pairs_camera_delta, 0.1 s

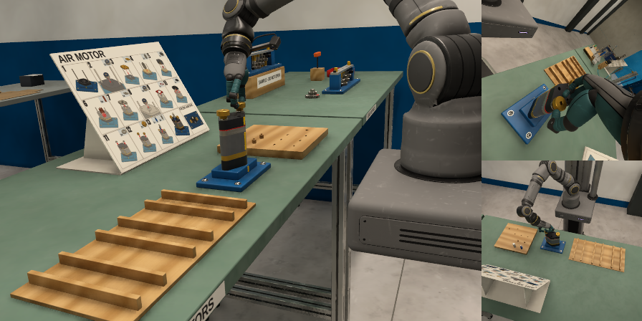R -5 -109 949, 4 96 29, -24 29 -93, 18, tips 14 18 91, 14 61 91, 5 36 62. Base. Camera 306, -5 -96 -29

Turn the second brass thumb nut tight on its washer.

position x=+1 y=+1 z=-1 rotation rx=-1.5 ry=-29.7 rz=-9.8 grip=+1 thumb thumb_x=+0 thumb_y=+0 thumb_z=+0 index index_x=+0 index_y=+0 index_z=+0 middle middle_x=+0 middle_y=+0 middle_z=+0
